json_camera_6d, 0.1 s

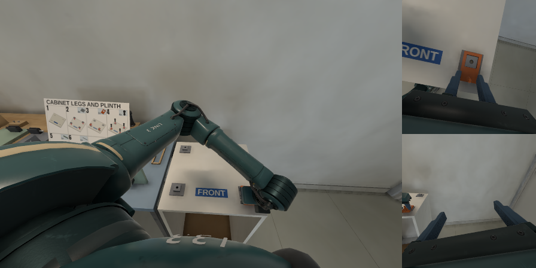R 474 292 61, 33 -50 80, 89 -13 -44, 110. L 181 235 489, 2 49 87, 100 3 -5, 36. Base. Head 33 39. Camera 1248, 0 -78 -63
{"right": {"position": [0.474, 0.292, 0.061], "rotation": [-0.322, -0.856, -0.404, 0.889, -0.126, -0.441], "gripper": 0.110}, "left": {"position": [0.181, 0.235, 0.489], "rotation": [0.051, -0.871, 0.489, 0.998, 0.032, -0.046], "gripper": 0.036}, "base": [0.000, 0.000, 0.000], "head": [0.576, 0.682]}

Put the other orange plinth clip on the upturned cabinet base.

{"right": {"position": [0.474, 0.293, 0.061], "rotation": [-0.322, -0.856, -0.404, 0.889, -0.126, -0.441], "gripper": 0.110}, "left": {"position": [0.181, 0.225, 0.481], "rotation": [0.050, -0.871, 0.489, 0.998, 0.032, -0.046], "gripper": 0.036}, "base": [0.000, 0.000, 0.000], "head": [0.575, 0.682]}
